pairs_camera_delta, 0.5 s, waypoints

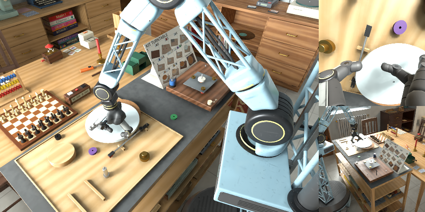R -203 132 1070, 2 74 67, -91 -27 32, 47, tips 0 -37 158, 30 125 157, 0 34 160, -30 123 158. Base. Camera 1709, -1 -74 -67

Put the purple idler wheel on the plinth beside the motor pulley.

position x=-109 y=+55 z=-24 rotation rx=+0.1 ry=+7.8 rz=+8.0 thumb thumb_x=+0 thumb_y=+0 thumb_z=+0 index index_x=+0 index_y=+0 index_z=+0 middle middle_x=+0 middle_y=+0 middle_z=+0 ring ring_x=+0 ring_y=+2 ring_z=-2 | base forward=+0 left=+0 turn_left=+0.0
